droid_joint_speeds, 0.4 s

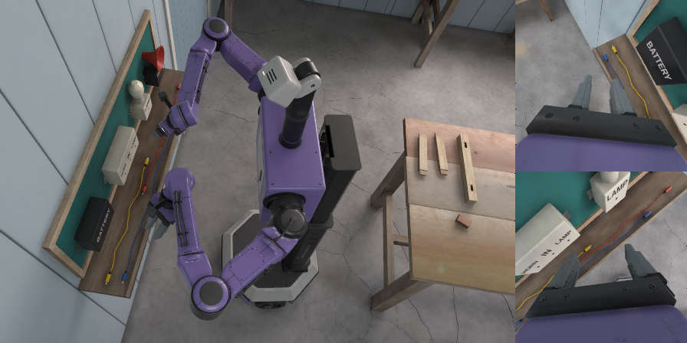R joints 111 47 76 128 -64 -125 -16, 457 -195 233, 42 -38 -82, -66 -75 0, 82. L joints 100 48 87 129 16 136 66, 459 199 236, 43 38 -82, 66 -75 0, 35. Torso joints 755. Base. Camera 249 661 1417, -9 -49 -87, -100 4 8

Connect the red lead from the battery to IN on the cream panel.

[-0.14, 0.51, -0.16, 0.11, -0.28, 0.02, 0.02, 0.69, -0.23, -0.46, -0.01, -0.30, -0.06, -0.08, 0.21, 0.63, 0.000, 0.000, 0.000, 0.000]
